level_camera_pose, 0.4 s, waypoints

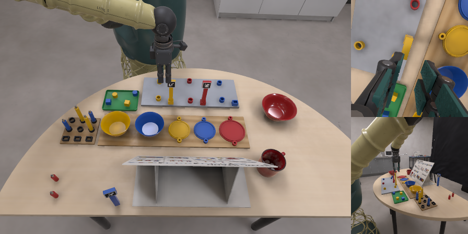R -21 626 652, 2 100 1, 1 1 -100, 28. Camera 827, 3 81 58, 100 -4 0
R495656413502600501501501400028

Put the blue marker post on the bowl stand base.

R467647392508600502510501401031
